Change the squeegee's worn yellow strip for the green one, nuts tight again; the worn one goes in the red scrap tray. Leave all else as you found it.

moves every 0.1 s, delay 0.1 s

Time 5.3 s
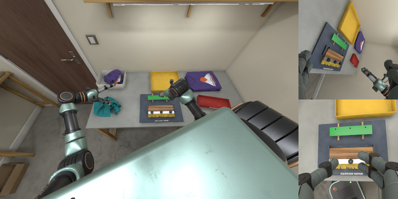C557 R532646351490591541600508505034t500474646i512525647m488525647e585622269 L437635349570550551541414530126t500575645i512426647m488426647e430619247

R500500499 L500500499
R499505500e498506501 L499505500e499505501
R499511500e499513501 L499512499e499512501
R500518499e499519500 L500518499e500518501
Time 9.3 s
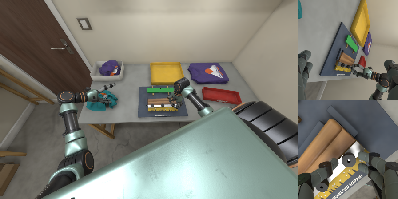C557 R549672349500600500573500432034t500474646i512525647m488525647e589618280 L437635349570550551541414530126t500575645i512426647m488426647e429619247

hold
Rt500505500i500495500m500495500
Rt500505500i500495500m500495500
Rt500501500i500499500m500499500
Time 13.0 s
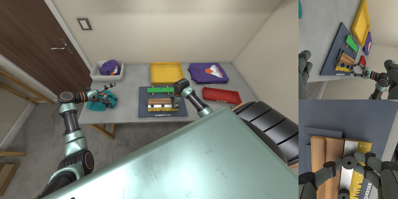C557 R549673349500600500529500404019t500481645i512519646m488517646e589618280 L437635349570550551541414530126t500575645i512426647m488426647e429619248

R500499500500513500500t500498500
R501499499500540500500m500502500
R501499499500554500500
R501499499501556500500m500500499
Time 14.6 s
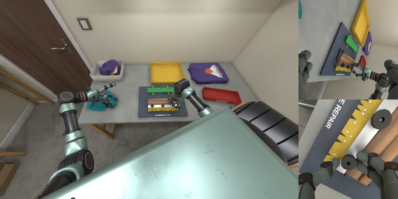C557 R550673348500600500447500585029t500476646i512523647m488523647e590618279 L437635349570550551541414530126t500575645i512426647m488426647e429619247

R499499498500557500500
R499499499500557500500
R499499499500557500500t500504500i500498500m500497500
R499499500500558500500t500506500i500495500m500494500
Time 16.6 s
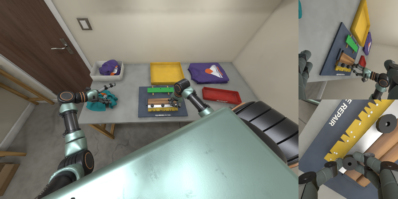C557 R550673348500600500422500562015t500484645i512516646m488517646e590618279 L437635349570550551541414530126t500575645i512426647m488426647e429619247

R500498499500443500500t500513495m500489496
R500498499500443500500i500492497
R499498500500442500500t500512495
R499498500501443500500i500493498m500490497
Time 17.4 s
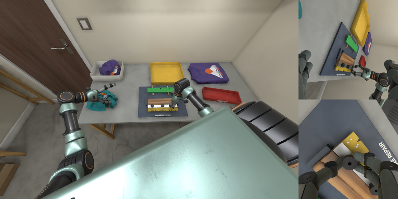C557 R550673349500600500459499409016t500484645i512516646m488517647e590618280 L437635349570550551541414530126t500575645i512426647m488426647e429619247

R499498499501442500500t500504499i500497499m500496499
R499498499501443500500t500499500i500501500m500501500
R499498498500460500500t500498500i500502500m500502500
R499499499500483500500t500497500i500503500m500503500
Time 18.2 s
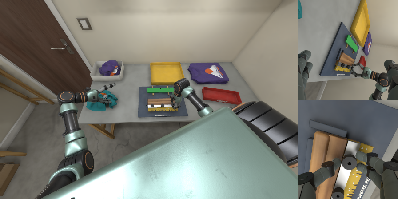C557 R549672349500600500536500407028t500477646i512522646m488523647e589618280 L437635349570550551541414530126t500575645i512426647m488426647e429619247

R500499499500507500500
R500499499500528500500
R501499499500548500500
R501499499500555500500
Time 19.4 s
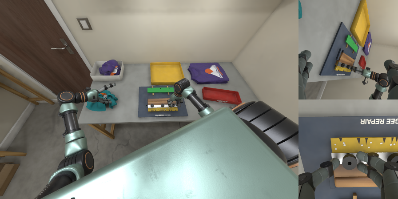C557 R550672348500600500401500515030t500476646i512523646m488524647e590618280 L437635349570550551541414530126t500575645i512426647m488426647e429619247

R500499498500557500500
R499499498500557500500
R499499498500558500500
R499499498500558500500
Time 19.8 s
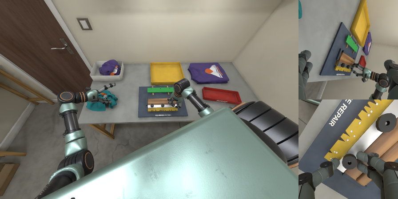C557 R550672348500600500447500585030t500476646i512523646m488524647e590618279 L437635349570550551541414530126t500575645i512426647m488426647e429619247

R499499499500557500500
R499499499500558500500
R499499499500557500500
R499499499500558500500
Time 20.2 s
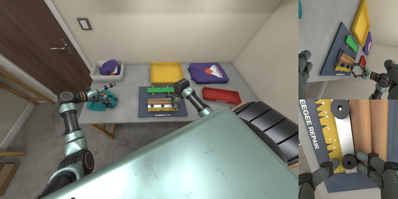C557 R550673348500600500528500596030t500476646i512523646m488524647e590618279 L437635349570550551541414530126t500575645i512426647m488426647e429619247

R499499499501558500500
R499499500501557500500
R499499500500556500500
R500499500500557500500
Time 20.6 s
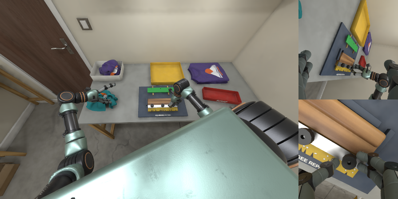C557 R549673348500600500586500551030t500476646i512523646m488524647e589618279 L437635349570550551541414530126t500575645i512426647m488426647e429619248

R500499500500558500500
R500498500500557500500t500505499i500496500m500495499
R500498500500558500500m500494499
R501499500500555500500t500505500i500495500m500494500
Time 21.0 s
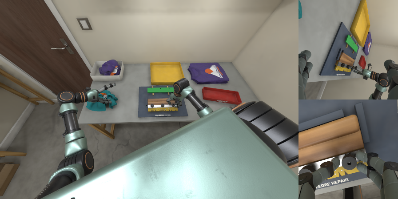C557 R549672349500600500591500459024t500479645i512520646m488520646e589618280 L437635349570550551541414530126t500575645i512426647m488426647e429619247

R501499499500536500500t500504500i500495500m500495500
R500499499500514500500t500508497i500494498m500494498
Rt500521491i500485494m500485494
R500499499500497500500t500529484i500478490m500478490
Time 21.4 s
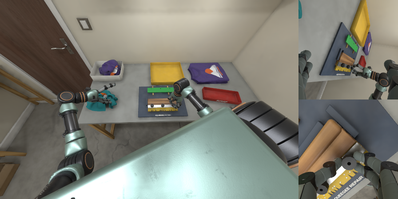C557 R549673349500600500573500431017t500483645i512516646m488517646e589618280 L437635349570550551541414530126t500575645i512426647m488426647e429619247

R500499498500478500500
R500498498500456500500t500528485i500478490m500477490
R500498498501446500500
R500498498501443500500i500477490
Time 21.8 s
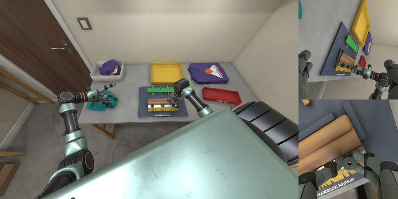C557 R549673349500600499595500468014t500484644i512516646m488516646e589618280 L437635349570550551541414530126t500575645i512426647m488426647e429619247

R500498498500442500500t500528485
R500498498500441500500
R500498498500442500500
R500498498500442500500
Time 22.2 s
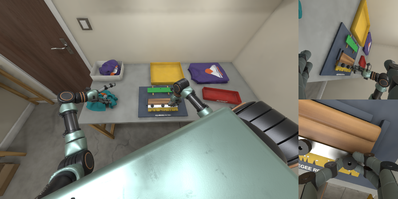C557 R549673348500600500580500560014t500484644i512516646m488516646e589618279 L437635349570550551541414530126t500575645i512426647m488426647e429619247

R501498498500443500500t500527486i500478491
R501498499500442501500
R501498499500442501500
R501498499500443500500
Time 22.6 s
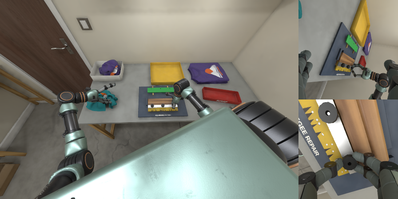C557 R550673348500600500519500598014t500484644i512515646m488516646e590618279 L437635349570550551541414530126t500575645i512426647m488426647e429619247

R501498499500442500500t500525487i500480491m500480491
R501498499500442500500
R500498499500443500500t500524488i500481492m500480492
R500498500500442500500
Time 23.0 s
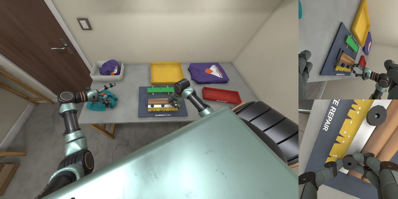C557 R550672348500600500438500578014t500484644i512515646m488516646e590618279 L437635349570550551541414530126t500575645i512426647m488426647e429619247

R500498500500443500500
R500498500500442500500
R500498500500442500500
R499498500500442500500
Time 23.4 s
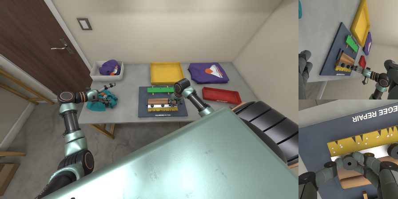C557 R550672348499600500400499495015t500484644i512515646m488516646e591617280 L437635349570550551541414530126t500575645i512426647m488426647e429619247

R499498500500442500500
R499498499501443500500
R499498499501443500500
R499498499500443499500t500523489i500482492m500481492
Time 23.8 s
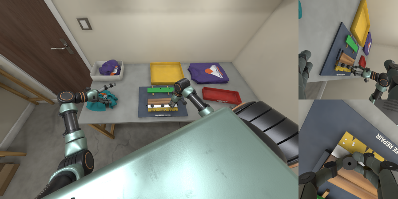C557 R550672349499600500438499421015t500484644i512516646m488516646e590617280 L437635349570550551541414530126t500575645i512426647m488426647e429619247

R499498499500442499500t500521490i500484493m500483493
R499498499500443500500t500510496i500492497m500492497
R499498499500442500500t500499500i500501500m500501500
R499498499500456500500t500498500i500501500m500502500
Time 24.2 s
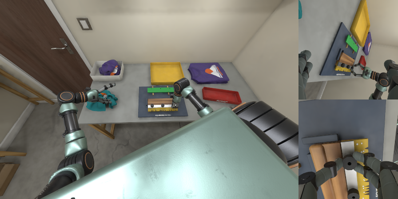C557 R550672349500600499508499400016t500483645i512516646m488516646e589618280 L437635349570550551541414530126t500575645i512426647m488426647e429619247

R500498498501479500500t500498500i500502500m500503500
R500499499501509500500t500497500i500503500m500503500
R501499499500538500500m500503500
R501499499500553500500
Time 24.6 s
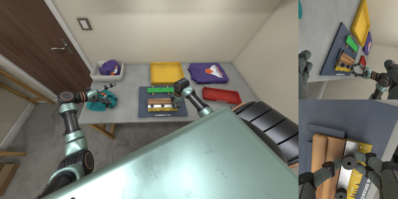C557 R549672349500600500521500402023t500479645i512519646m488520646e589618280 L437635349570550551541414530126t500575645i512426647m488426647e429619247

R501499499500557500500i500502500m500502500
R500499498500557500500t500499500i500502500
R501499498500557500500t500498500
R501499498500558500500m500501500
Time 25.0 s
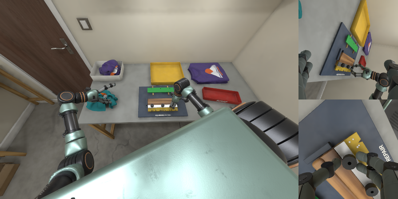C557 R550672349500600500441500419026t500478645i512522646m488522646e590618280 L437635349570550551541414530126t500575645i512426647m488426647e429619247

R500499498500557500500i500501500
R500499498500557500500t500499501
R500499498501557500500
R500499498501557500500
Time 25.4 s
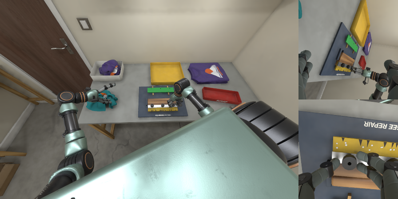C557 R550672348500600500400500503029t500476646i512523646m488523646e590617280 L437635349570550551541414530126t500575645i512426647m488426647e429619247

R500499498500557500500
R500498498500556500500
R499498498500558500500
R499499498500558500500
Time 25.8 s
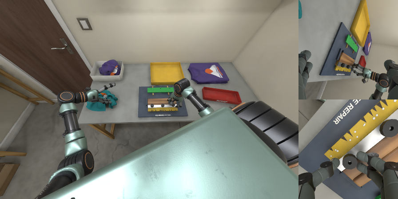C557 R550672348500600500428500569029t500476646i512523646m488523646e590618279 L437635349570550551541414530126t500575645i512426647m488426647e429619247

R499499499500558500500
R499499499500558500500
R499499499500557500500
R499499499501558500500
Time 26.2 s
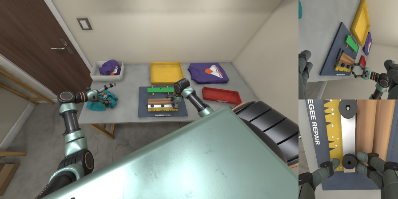C557 R550672348500600500506500600029t500476646i512523646m488523646e590618279 L437635349570550551541414530126t500575645i512426647m488426647e429619247

R499499499501557500500
R499499499500557500500t500501500
R499499500500558500500t500506500i500495500m500495500
R499499500500557500500
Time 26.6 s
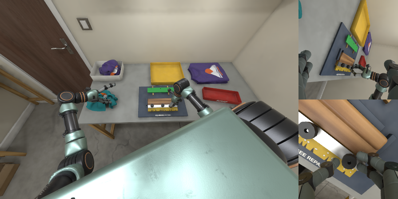C557 R549672348500600500585500552027t500478646i512522646m488522646e589618280 L437635349570550551541414530126t500575645i512426647m488426647e429619248

R500499500500544500500t500506500m500495500
R500499499500521500500t500501500i500499500m500499500
Rt500514495i500490497m500491497
Rt500525488i500482493m500482493
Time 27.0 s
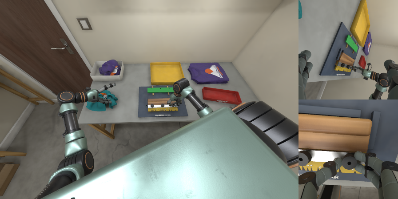C557 R549672348500600500599500515020t500481646i512519647m488518647e589618280 L437635349570550551541414530126t500575645i512426647m488426647e429619247

Rt500527485i500479491m500480491
R501498499501488500500t500523488i500482492m500484493
R501498499501465500500i500481493m500483494
R501498498500448500500
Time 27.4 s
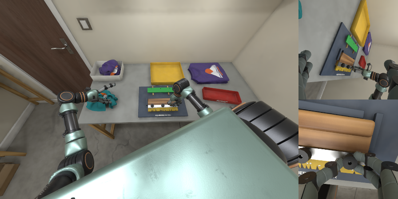C557 R549672348500600500592500538015t500484645i512517646m488516646e589618279 L437635349570550551541414530126t500575645i512426647m488426647e429619247

R500498498500444500500t500523489
R500498499500443500500t500522490
R500498499500442500500t500520490i500482493m500484493
R501498499500443500500t500519491i500484494m500486494
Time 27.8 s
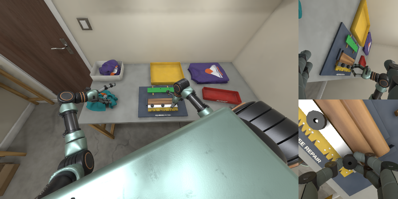C557 R549672348500600500543500590015t500484645i512517646m488516646e589618279 L437635349570550551541414530126t500575645i512426647m488426647e429619247

R501498498500442500500t500518492i500485494m500487495
R500498499500443500500
R500498499500444500500
R500498499500443500500t500518492
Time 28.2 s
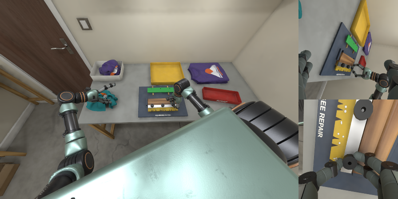C557 R550672348500600500451500587015t500484645i512517646m488516646e590618279 L437635349570550551541414530126t500575645i512426647m488426647e429619247

R500498499500442500500i500485495
R500498500500442500500t500517493i500486495m500488496
R500498500500443500500
R500498500500443500500
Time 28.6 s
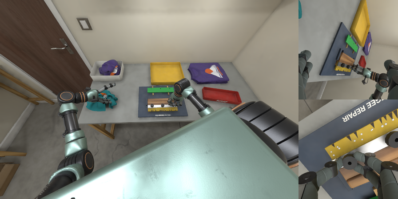C557 R550672348500600500402500520015t500484645i512517646m488516646e591617280 L437635349570550551541414530126t500575645i512426647m488426647e429619247

R500498500500442500500
R500498499500443499500t500516493i500487495m500489496
R500498499500443499500t500515493
R499498500500442500500t500515494
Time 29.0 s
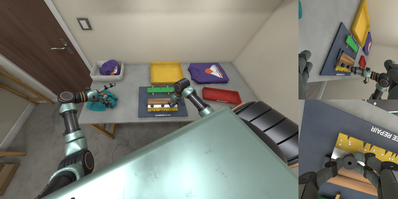C557 R550672349500600500415500448016t500484645i512517646m488516646e590617280 L437635349570550551541414530126t500575645i512426647m488426647e429619247

R499498500500443500500
R499498499500443500500
R499498499500443500500t500508497i500493498m500495498
R499498498500442500500t500501500i500500501m500499500
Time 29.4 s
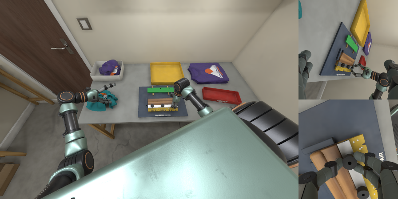C557 R550672349500600499493499400016t500483645i512518646m488516646e589618280 L437635349570550551541414530126t500575645i512426647m488426647e429619247

R499498498501453500500t500499500i500501500m500501500
R500499498500475500500t500498500i500502500m500503500
R501499499500503500500t500497499i500503499m500504500
R501499499500533500500t500495499i500505499m500505500
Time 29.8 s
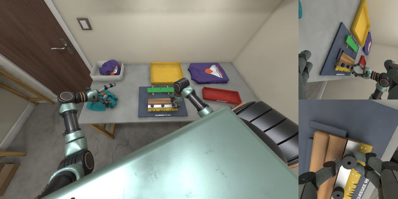C557 R550672349500600500531500405022t500480646i512520647m488519646e589618280 L437635349570550551541414530126t500575645i512426647m488426647e429619247

R501499499500551500500i500503500
R500499499500557500500t500497500
R500499499500557500500
R501499498500558500500
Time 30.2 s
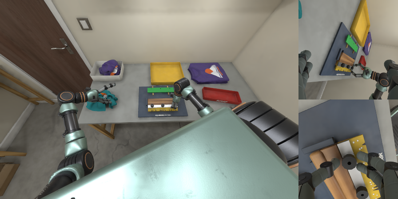C557 R550672349500600500454500411029t500476645i512523647m488522646e590618280 L437635349570550551541414530126t500575645i512426647m488426647e429619247

R501499498500558500500
R501499498501557500500
R500499498501557500500
R500499498500556500500
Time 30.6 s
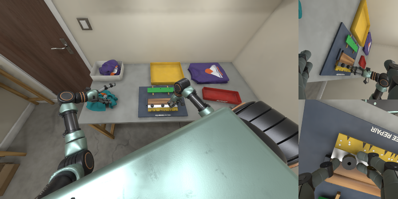C557 R550672348500600500406500467029t500476645i512523647m488522646e591617280 L437635349570550551541414530126t500575645i512426647m488426647e429619247

R500499498500558500500
R500499498500558500500
R499499498500558500500
R499499498500556500500
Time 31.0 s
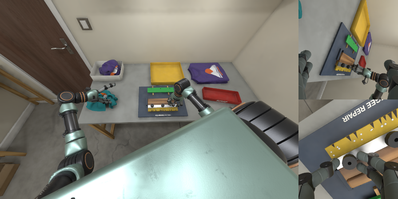C557 R550672348500600500419500559029t500476645i512523647m488522646e590618279 L437635349570550551541414530126t500575645i512426647m488426647e429619247

R499499499500556500500
R499499499500557500500
R499499498500557500500
R499499498500559500500
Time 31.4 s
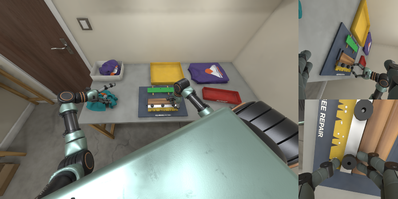C557 R550672348500600500479500598029t500476645i512523647m488523646e590618279 L437635349570550551541414530126t500575645i512426647m488426647e429619247

R499499499500558500500
R499499500501558500500
R499499500501558500500
R499499499500557500500
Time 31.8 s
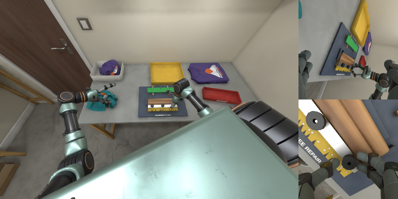C557 R549672348500600500561500579029t500476645i512523647m488523646e589618279 L437635349570550551541414530126t500575645i512426647m488426647e429619247

R500499500500558500500
R500499500500557500500t500504500i500495500m500495500
R500499500500557500500
R500498500500550500500t500504500i500495500m500495500
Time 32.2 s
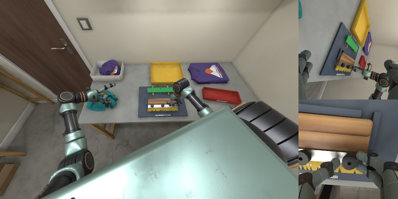C557 R549672348500600500600500506025t500478645i512521647m488520647e589618280 L437635349570550551541414530126t500575645i512426647m488426647e429619247

R500498499500529500500t500504500i500496500m500496500
Rt500505498i500496498m500495498
Rt500518492i500486494m500486494
R500499499501493500500t500524488i500482492m500481492
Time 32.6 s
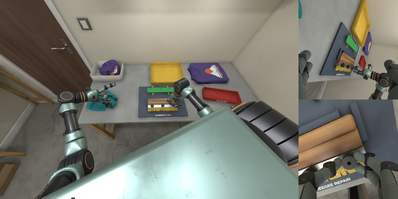C557 R549672349500600499595500470018t500482645i512517646m488517646e589618280 L437635349570550551541414530126t500575645i512426647m488426647e429619247

R500499499501472500500i500482492
R500498498500452500500t500524488i500481492m500481492
R500498498500444500500t500526486i500479491m500479491
R500498498500443500500t500527486i500478491m500478491
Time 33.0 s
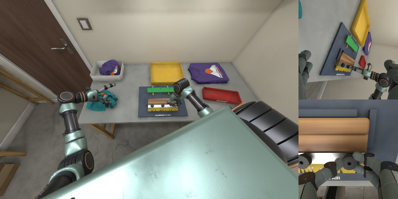C557 R549672348500600500596500529014t500484644i512515645m488516645e589618280 L437635349570550551541414530126t500575645i512426647m488426647e429619247

R500498498500443500500t500528484i500477490m500477490
R500498498500442500500t500529484
R501498498500442500500
R501498498500442500500t500528484
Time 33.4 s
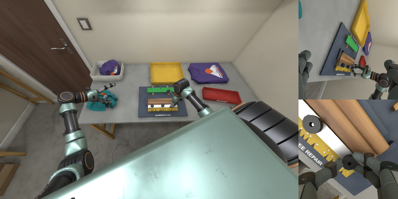C557 R549672348500600500541500591014t500484644i512515645m488515646e589618279 L437635349570550551541414530126t500575645i512426647m488426647e429619247

R501498499500443500500t500529483i500476489m500476489
R501498499500443500500
R501498499500442500500
R500498499500442500500
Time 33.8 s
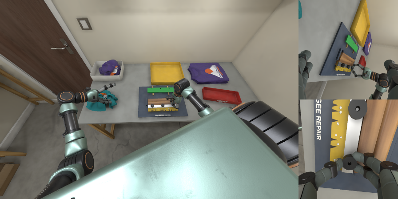C557 R550672348500600500469500595014t500484644i512515645m488515646e590618279 L437635349570550551541414530126t500575645i512426647m488426647e429619247

R500498499500442500500
R500498499500442500500
R500498500500442500500
R500498500500444500500
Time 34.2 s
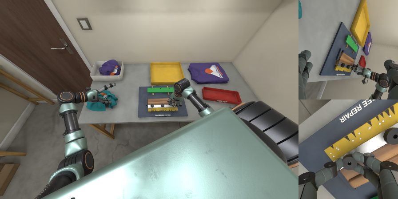C557 R550672348500600500404500528014t500484644i512515645m488515646e591617279 L437635349570550551541414530126t500575645i512426647m488426647e429619247

R500498500500442500500
R500498500500442499500
R499498500500442499500
R499498500500442500500
